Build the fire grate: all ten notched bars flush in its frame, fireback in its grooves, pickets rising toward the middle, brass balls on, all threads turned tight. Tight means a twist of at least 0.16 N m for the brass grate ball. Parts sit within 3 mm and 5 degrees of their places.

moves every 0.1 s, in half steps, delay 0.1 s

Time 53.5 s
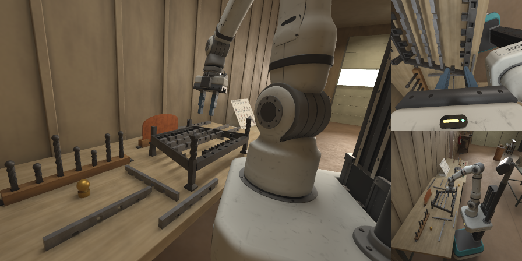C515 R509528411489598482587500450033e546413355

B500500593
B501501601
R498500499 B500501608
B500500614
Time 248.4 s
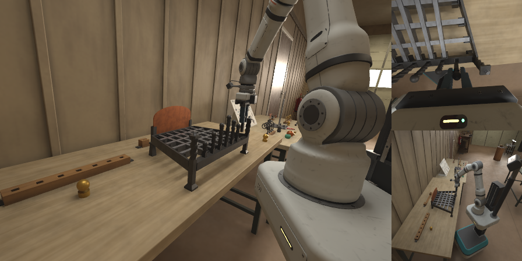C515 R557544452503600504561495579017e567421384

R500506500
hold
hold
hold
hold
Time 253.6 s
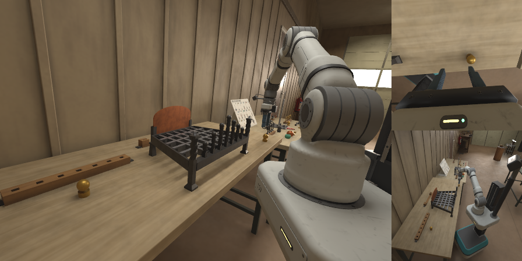C515 R611559514500600500561500580056e593468430

R520536524500500500500
R509520511
hold
hold
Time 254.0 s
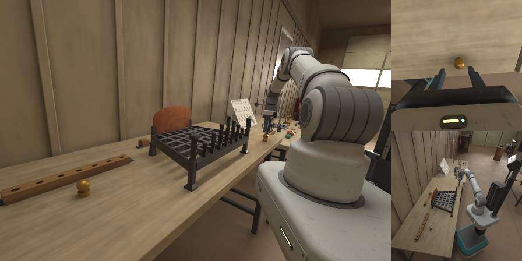C515 R614566519500600499560501580056e595476434

hold
R500508503
R501518506
R500534507
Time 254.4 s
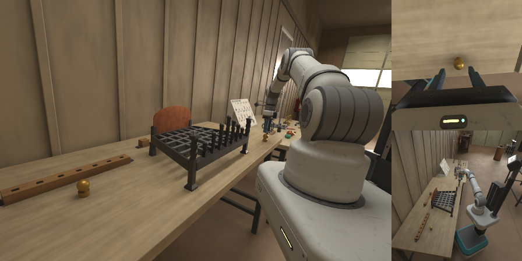C515 R615567519500600500561500580056e595477434

R501542506
R502544504
R502540501
R499530502
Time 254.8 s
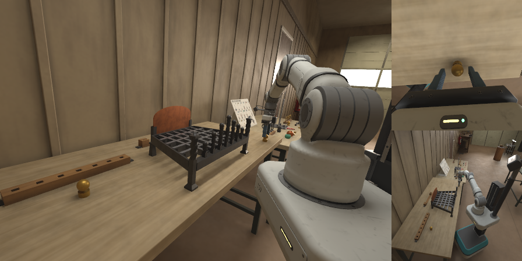C515 R615575520500600499561500580056e596483436

R500520500
R500508500
R500502500
hold
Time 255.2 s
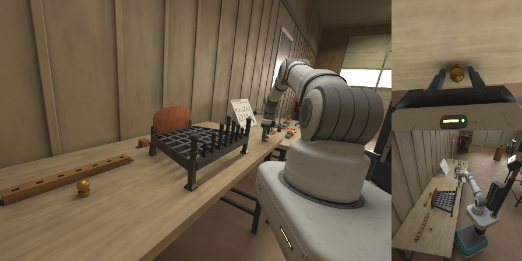C515 R615579520500600500561500580056e596485436

R500500500500500500460
R500500500500500500460
R500500500500500500460
R500500500500500500460
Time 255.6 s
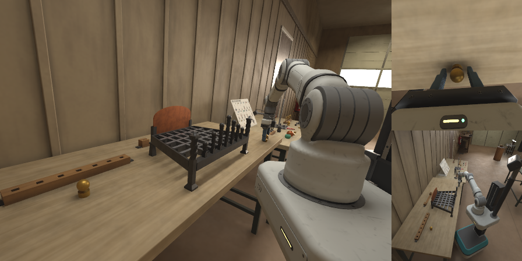C515 R615579520500600500561500580041e596485436

R500500500500500500460
hold
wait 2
R498496499
R498488496
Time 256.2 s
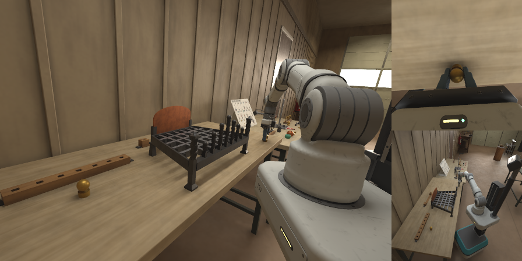C515 R615579520500600499561500580030e596485436

R489468487
R479448475
R461430455
R447422437500500500500
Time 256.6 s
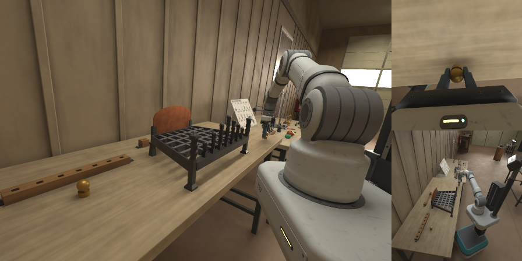C515 R610570515500600500561500580030e593472432

R437418427
R433420422
R434422421
R434422421
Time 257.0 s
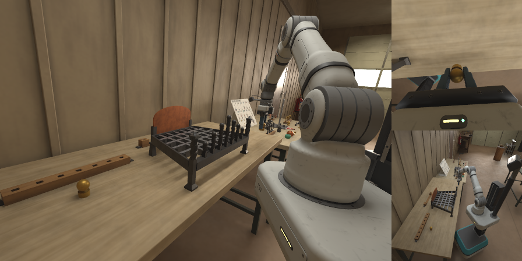C515 R597554499500600501561499579030e585448419

R434422421
R431422421
R431422421
R433424422
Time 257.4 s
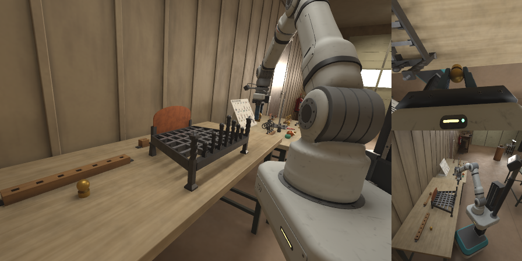C515 R583538483500600500561499579030e578432402

R434436423
R438452426
R450478442
R466498461
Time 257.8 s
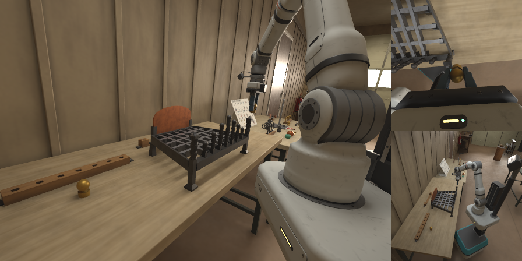C515 R570528468500600500561499580030e573422387

R484508481
R495506494
R498502499
hold
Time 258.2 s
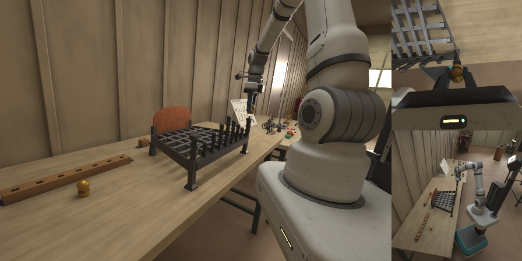C515 R568529465500600500561500580030e572422386

hold
hold
R500502500
R502504501
R502508501502500501500
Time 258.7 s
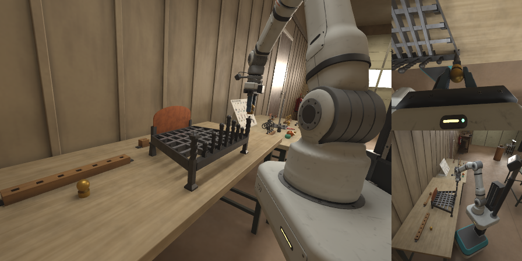C515 R568530465500600500561500580030e572422387

R500510500
R498510499
R500510500
R500510500
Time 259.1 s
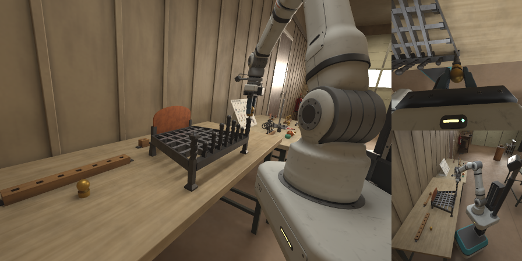C515 R568532466499600500561500580030e572423387

R500510500
R500508500
R500506500
hold
